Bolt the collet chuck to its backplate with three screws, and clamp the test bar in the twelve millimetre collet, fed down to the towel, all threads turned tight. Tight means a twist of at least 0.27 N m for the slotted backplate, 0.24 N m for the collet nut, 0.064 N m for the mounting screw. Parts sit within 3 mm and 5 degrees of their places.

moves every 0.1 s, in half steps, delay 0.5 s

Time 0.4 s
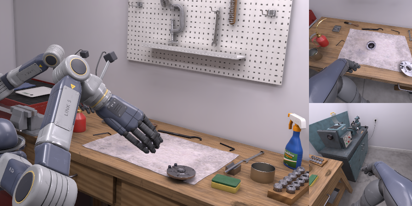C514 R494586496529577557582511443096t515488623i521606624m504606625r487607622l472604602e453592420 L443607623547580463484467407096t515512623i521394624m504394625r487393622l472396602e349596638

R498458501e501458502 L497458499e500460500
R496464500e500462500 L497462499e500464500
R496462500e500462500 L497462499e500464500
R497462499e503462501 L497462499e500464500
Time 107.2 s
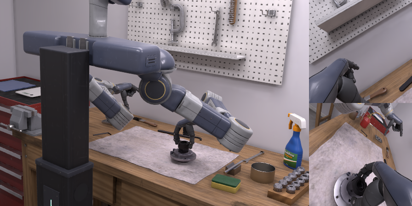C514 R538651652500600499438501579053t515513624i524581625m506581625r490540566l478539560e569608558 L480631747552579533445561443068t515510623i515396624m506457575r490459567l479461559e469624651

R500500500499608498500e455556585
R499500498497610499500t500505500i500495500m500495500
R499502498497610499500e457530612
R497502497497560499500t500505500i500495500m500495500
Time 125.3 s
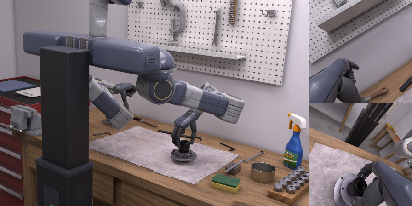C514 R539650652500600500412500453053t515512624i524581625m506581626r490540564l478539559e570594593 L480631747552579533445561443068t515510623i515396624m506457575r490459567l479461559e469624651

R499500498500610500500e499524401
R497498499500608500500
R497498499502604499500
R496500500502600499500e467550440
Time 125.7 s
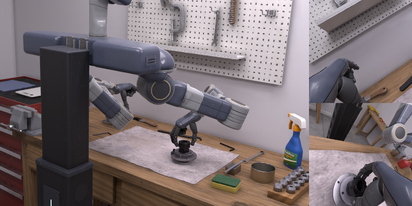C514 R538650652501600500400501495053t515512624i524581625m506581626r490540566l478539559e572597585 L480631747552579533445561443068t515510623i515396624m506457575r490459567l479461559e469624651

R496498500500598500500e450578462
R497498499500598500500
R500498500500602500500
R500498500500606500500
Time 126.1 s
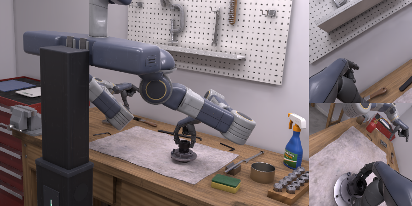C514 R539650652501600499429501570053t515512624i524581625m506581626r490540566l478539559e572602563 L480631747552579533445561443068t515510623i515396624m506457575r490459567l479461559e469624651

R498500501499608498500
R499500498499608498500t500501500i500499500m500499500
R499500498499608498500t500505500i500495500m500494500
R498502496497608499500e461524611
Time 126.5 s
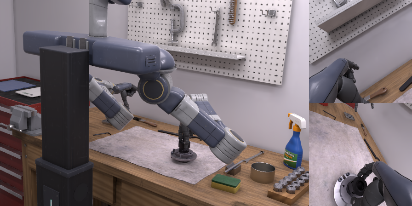C514 R539650652499600499496501600053t515512624i524581625m506581626r490540566l478539559e563615553 L480631747552579533445561443068t515510623i515396624m506457575r490459567l479461559e469624651

R497502497497552497500t499500500i500495500m500494500
R497502499497464497500t500505500i499499500m500498499
R500502496497408499500t502521496i499492499m500492497r500500498l501500498e533478416
R500500494498392501500t504537490i498485497m500486495r500500497
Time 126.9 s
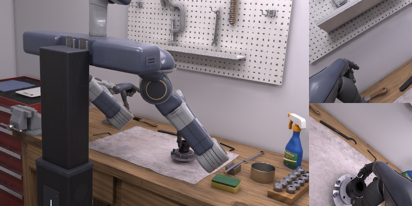C514 R539650652498600501570500571052t515513624i524580625m506581626r490540566l478539559e553628564 L480631747552579533445561443068t515510623i515396624m506457575r490459567l479461559e469624651

R498500496500390500500t504540486i498481495m500482493l501500497e546450417
R499500498500390500500t503539487i498479495m499480494r500500497
R499500498498394501500t502535489i498480495m499481494r500500497l501500498
R499500498500398500500t501531491i498483496m500484495l500500498
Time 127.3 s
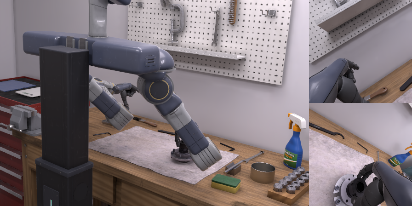C514 R539650653499600500571501571044t515516625i524575625m506575625r490540565l479539559e551629568 L480631747552578533445561443068t515510623i515396624m506457575r490459567l479461559e469624651

R501502497501400502500t500523495i498488498m501488497r500500497l500500498
R499500498501402502500t500516497i499491499m501492498l500500498
R500500500500400500500t499511498i499494499m500494499r500501497l500501498
R500500500498394501500t499508499i499495500m500495500l500501498
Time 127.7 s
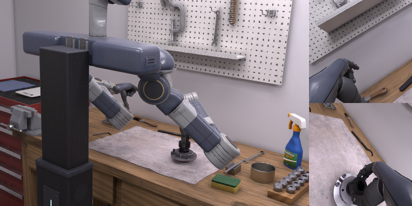C514 R538650652500600499506501600041t516518624i524575625m506575625r490540562l479539556e559620555 L480631747552578533445561443068t515510623i515396624m506457575r490459567l479461559e469624651

R497500499498392501500t499509499i499494499m500495499
R497500499498390501500t500515497i499491498m500492498r500501499l500501499e508466605
R499500498498390501500t500512499i499493499m500494499
R500500500500390500500t500503500i500499500m500499500e491460611
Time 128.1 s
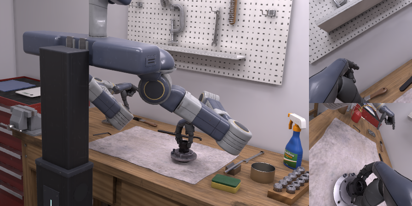C514 R539650652501600500429501570043t516517624i524575625m506575625r490540558l479540553e569607560 L480631747552578533445561443068t515510623i515396624m506457575r490459567l479461559e469624651

R498498501500402500500t500499500i500502500m500502500r500499501l500499501
R497498499497444499500t500497500i500503500m500503500
R497498499497482499500t500496500i500504500m500504500
Rt500496500i500504500m500504500
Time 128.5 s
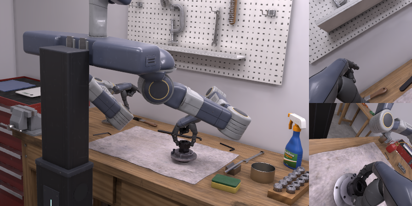C514 R539650652501600500400501506043t515517624i524575625m506575625r490541557l478541552e571602575 L480631747552579533445561443068t515510623i515396624m506457575r490459567l479461559e469624651

R497498497t500498500r500500502l501500502
Rr500500504l501499504
Rt500501500r500499504l500500503
Rr500500502l500500503
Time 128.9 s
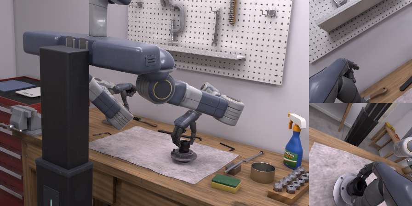C514 R539650652500600500412500453048t515514625i524578625m506578625r490540558l478540552e569596593 L480631747552579533445561443068t515510623i515396624m506457575r490459567l479461559e469624651

Rr500500502l500500503
Ri500499500r500500502l500500502
R499498498500516500500r500500502l500500502
R499500498500560500500r500500502l501500501e512518450
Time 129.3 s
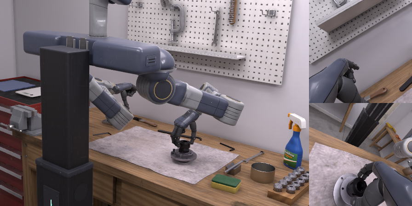C514 R539650652501600500412500453054t515512625i524581625m506581625r490540561l479539555e569596593 L480631747552578533445561443068t515510623i515396624m506457575r490459567l479461559e469624651

R497500497500594500500r500500502
R498498494501606502500e508536397
R498498496503608501500
R499500498502610499500e492530400
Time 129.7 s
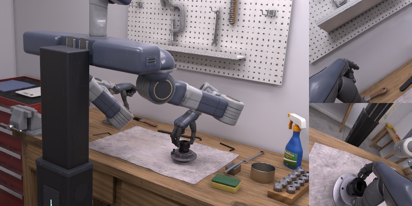C514 R538650652501600500411500454053t515513625i524581625m506581625r490540564l478540558e569596594 L480631747552579533445561443068t515510623i515396624m506457575r490459567l479461559e469624651

R498498501500608500500
R496498500501602502500e475532428
R495500498500598500500e463550446
R497500499500598500500
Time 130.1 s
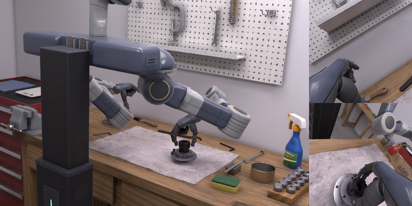C514 R539650652500600499402501522053t515513625i524581625m506581625r490540566l479540559e571602577 L480630747552578533445561443068t515510623i515396624m506457575r490459567l479461559e469624651

R497498499500600500500
R497498499499602498500e454560514
R500498500499606498500
R500500500499608498500
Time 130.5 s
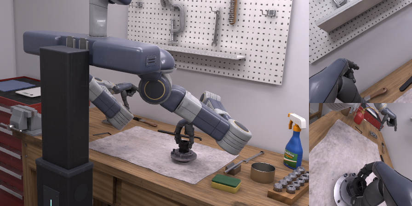C514 R538650652500600499448501585053t515513625i524581625m506581625r490540566l479540559e568609558 L480631747552579533445561443068t515510623i515396624m506457575r490459567l479461559e469624651

R500500500499610498500t500503500i500497500m500497500e457546591
R497502499497610499500t500505500i500495500m500495500
R497502497497600499500i500495500m500495500e468516602
R496502495497526499500t500499500i500495500m500495500
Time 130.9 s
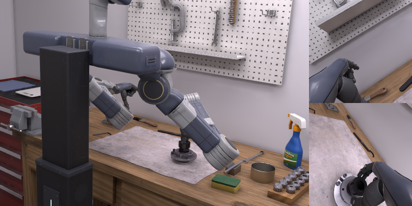C514 R538650652499600500522500598053t515513625i524581625m506581625r490540566l479540559e558621554 L480630747552579533445561443068t515510623i515396624m506457575r490459567l479461559e469624651

R498502496497440497500t501513498i499494499m500494498r500501499e521490446
R500502494497400499500t502529493i498488497m500488496r500500497l500500498
R498500494500392500500t504542486i498482496m500482494e542462407
R498500496500390500500t503539487i498482496r500500497l500500497
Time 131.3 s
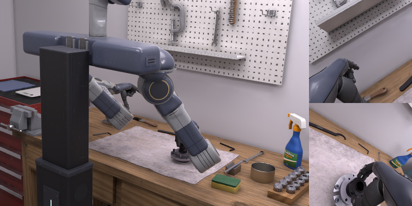C514 R538650652499600501586501551047t515515625i524577625m506578625r490540566l479540559e548632572 L480631747552579533445561443068t515510623i515396624m506457575r490459567l479461559e469624651

R499500498500390500500i498480496m500480494r500500497
R499500498498394501500t502533490i498482496m499482495r500500497l501501498
R499500498498398501500t501529492i498485497m499485496r500500497l501501498
R499500498501400502500t501521495i498489498m500489497r500500497l500501498
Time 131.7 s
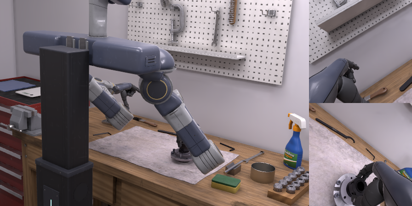C514 R538650652500600500558500581043t516518624i524575625m506576625r490540564l479540558e550630566 L480631747552578533445561443068t515510623i515396624m506457575r490459567l479461559e469624651

R500500500501400502500t500516497i498492499m501491498l500500498
R500500500501398502500t500511498i499494499m501493499r499501498l500500498
R497500499500394500500t500510499m500494499l500501498
R497500499498390501500t500514498i499493499m500493498
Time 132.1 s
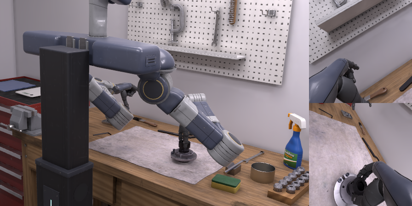C514 R538650652501600499481501598042t516518624i525575625m506576625r491540560l479540555e562617553 L480631747552578533445561443068t515510623i515396624m506457575r490459567l479461559e469624651

R498500501498390501500t501521496i499490498m500489497r500502499e510460610
R498500501500390500500t500511498i499495499m500495499r500501500
R497498499500390500500t500499500i500501500m500500501r500499500l500499500
R496498500498414501500t500498500i500502500m500502500e485468586
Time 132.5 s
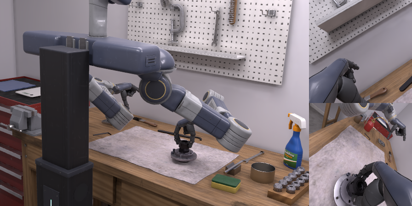C514 R539650652500600500419500558043t515517624i524575625m506576625r490540557l479541552e569608561 L480631747552578533445561443068t515510623i515396624m506457575r490459567l479461559e469624651

R496498500498458501500t500497500i500503500m500503500
Rt500497500i500504500m500504500
Rt500497500
Ri500503500r500500502l501500501
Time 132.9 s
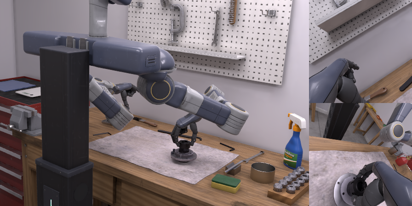C514 R539650652500600501402501480044t515517624i524575625m506576625r490542557l478542552e571601583 L480631747552579533445561443068t515510623i515396624m506457575r490459567l479461559e469624651

Rt500499500r500500504
Rt500501500r500499504l501499505
Rr500501505
Rr500500504
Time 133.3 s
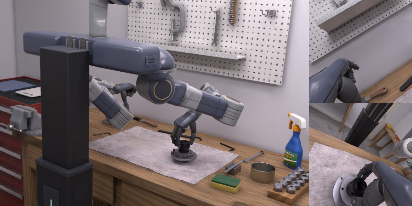C514 R538650652500600500412500453051t515513624i524579625m506580626r490540557l478541552e569597593 L480631747552579533445561443068t515510623i515396624m506457575r490459567l479461559e469624651

Rr500501503l500500502
Rr500500502l500500502
R499500498500506500500r500500502
R500500500499538498500
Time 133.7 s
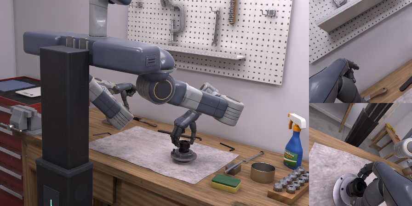C514 R538650652500600500412500453054t515512624i524581625m506581626r490540561l479540555e569597593 L480631747552579533445561443068t515510623i515396624m506457575r490459567l479461559e469624651

R500498500499572498500l500499501e511522442
R499498498500588500500
R499498498500592500500e505530416
R499498498500590500500
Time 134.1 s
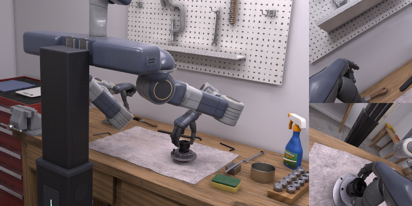C514 R538650652500600500412500453053t515512624i524581625m506581626r490540565l479540558e569596593 L480631747552579533445561443068t515510623i515396624m506457575r490459567l479461559e469624651

R499500498500590500500t500504500i499496500m500495500e494526416
R497500499502592499500t500505500i499495500
R497498499502578499500i500495500m500494500
R497498499501512502500t499500500i500495500
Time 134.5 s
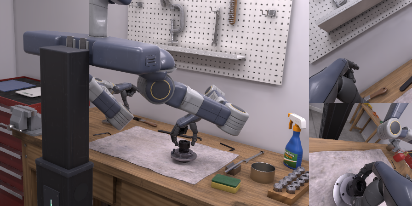C514 R539650652500600499401501515053t515512624i524581625m506581626r490540566l478539560e571603577 L480631747552578533445561443068t515510623i515396624m506457575r490459567l479461559e469624651

R497498499500444500500t501514498i499494499m500493498r500500499l501500499e513480547
R498500501500414500500t502530492i499487497m500487495r500500497l501500497
R498500501500408500500t504541486i498481496m499481493
R497498499500408500500t504538487m499482494r500500497l501500497e505468591
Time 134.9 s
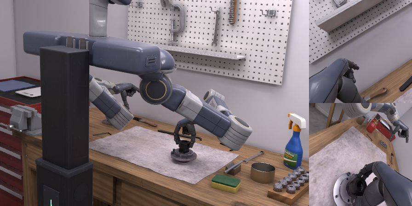C514 R539650652500600499426501568047t515515624i524578625m506577626r490540566l478539560e570607563 L480631747552579533445561443068t515510623i515396624m506457575r490459567l479461559e469624651

R497498497500410500500t503537488i498480496m500481494r500500497l501501497
R497498497499410498500t502533490i498481496m500483495r500500497
R497498499499414498500t501527493i499485497m500486496r500500497l500500498e487466585
R497498499498448501500t501521495i499489498m500489497r500501497l500500498
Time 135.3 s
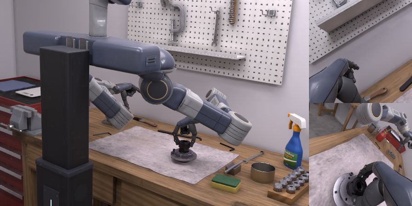C514 R539650652500600500406500534042t515518624i524576625m506575625r490540564l479539558e571605569 L480631747552579533445561443068t515510623i515396624m506457575r490459567l479461559e469624651

R497498499500482500500t501515497i499492499m501492498l500500498
Rt500511498i499494499m501494499r500501498l500501498
Rt500510499m500495499
Rt500514498i499493499m500493498r499501499l500501499
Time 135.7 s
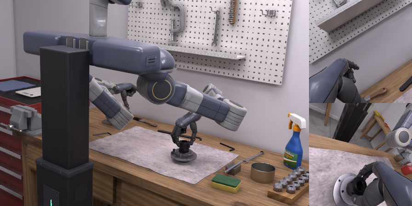C514 R539650652500600500406500466042t516518624i524576625m506575625r490540560l480540554e570599588 L480631747552579533445561443068t515510623i515396624m506457575r490459567l479461559e469624651

R499498498t501522496i499489498m500490497l500501500
R499496498t502526494i498488498m500488497r499501499
R499492498i498487498r500501499l500501500
R499492498i498488498r500501499
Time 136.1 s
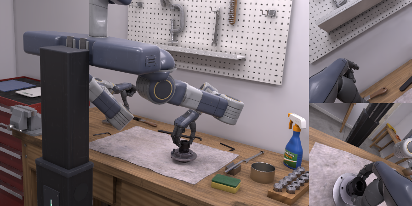C514 R538650652500600500412500452043t515517624i524576625m506575625r491541557l479540552e569596594 L480631747552579533445561443068t515510623i515396624m506457575r490459567l479461559e469624651

R497494499t502523495r500501499
Rt502522496i499489498m499489497
Rt502520496
Ri499490498m500490497
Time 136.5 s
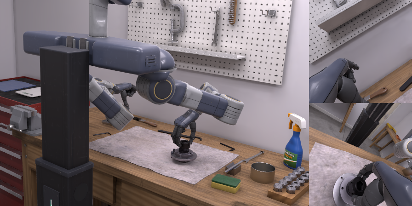C514 R539650652500600500412500452042t515518624i524576625m507575625r490542557l478541551e569596594 L480631747552579533445561443068t515510623i515396624m506457575r490459567l479461559e469624651

Rt502518496m500491497
R498498496
R498494496i499491499m500492498
R499490498t501522495i499489498m500490497
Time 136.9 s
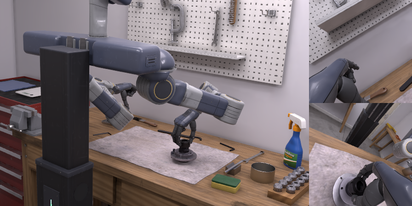C514 R539649652500600500412500452042t515518624i524576625m506575626r490543556l478542551e569595594 L480631747552579533445561443068t515510623i515396624m506457575r490459567l479461559e469624651

R501484497500502500500t501525495i498488498m500489497
R503476497498506501500
R509476496500514500500
R517484493500522500500t501523495
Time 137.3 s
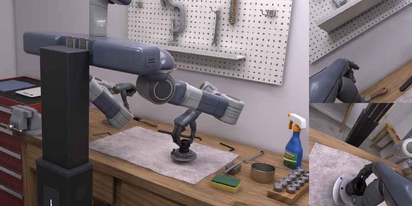C514 R539649652500600500412500452043t516517624i524576625m506574625r490543556l478542551e569595594 L480631747552579533445561443068t515510623i515396624m506457575r490459567l479461559e469624651

R522490491500528500500t501522495i499488498m500490497
R524494490500534500500t501521495i499489498e512498465
R526498489500536500500t501520496
R528498489500538500500m500491498
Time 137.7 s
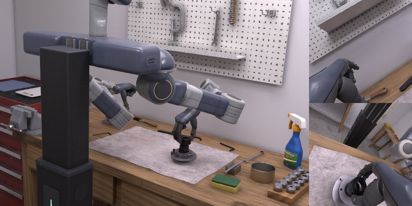C514 R540645652500600500410500457042t516518625i523576625m506575625r490543556l478542551e570594592 L480631747552579533445561443068t515510623i515396624m506457575r490459567l479461559e469624651

R526498489500538500500
R526498489500536500500
R526498489500536500500
R526498489500536500500e503504460
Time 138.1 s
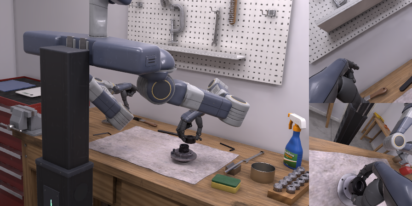C514 R545644651500600499403500477042t516518624i524576625m506575625r490543556l478542551e572595586 L480631747552579533445561443068t515510623i515396624m506457575r490459567l479461559e469624651

R526498489502536499500e503502460
R526498489501538497500
R526498489500538500500t500519496i499490498
R526498489500536500500
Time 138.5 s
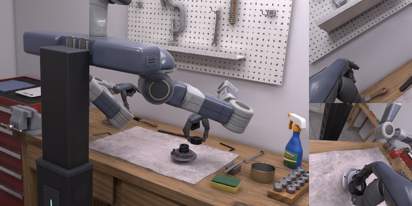C514 R551644648500600499400500505043t516518624i524576625m506575626r490543556l478542551e573597577 L480631747552579533445561443068t515510623i515396624m506457575r490459567l479461559e469624651

R524500490500536500500
R520506492500536500500
R515512494500536500500e491510467
R509518494500536500500e489512468
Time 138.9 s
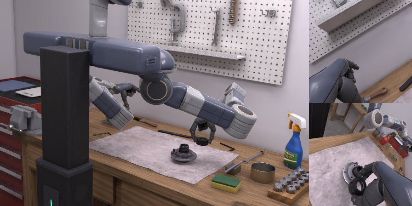C514 R557644646500600500406500534043t516518624i524576625m506575626r490543556l478542551e574598567 L480631747552579533445561443068t515510623i515396624m506457575r490459567l479461559e469624651

R507522495500538500500e487516468
R505526496500538500500
R506526498501536497500
R506526498501536497500
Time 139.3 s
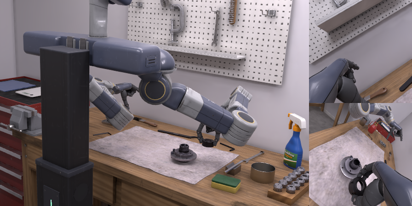C514 R563646645499600499421500561043t515518624i524576625m506575626r490543556l478542551e572602557 L480631747552579533445561443068t515510623i515396624m506457575r490459567l479461559e469624651

R505526496500536500500
R505526496500536500500
R503526497500534500500t501520496i499489498e484514481
R503528497500530500500e485512484
